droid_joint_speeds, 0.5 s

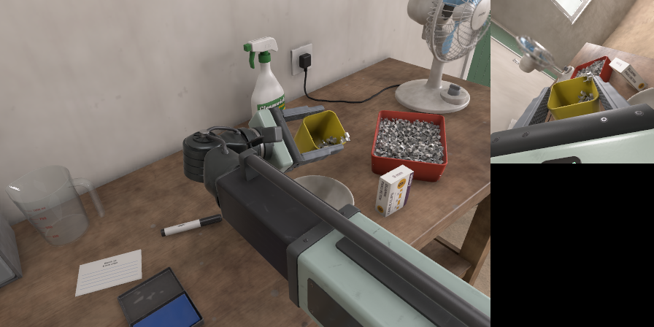R joints 43 132 -78 -96 -53, 340 -608 1076, -74 -65 -20, -44 69 -58, 74. Torso joints 629. Camera 340 -5 1462, 21 -77 -60, -98 -19 -11

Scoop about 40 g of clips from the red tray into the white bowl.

[-0.17, -0.045, 0.19, -0.02, 0.96, 0.50, 0.000]
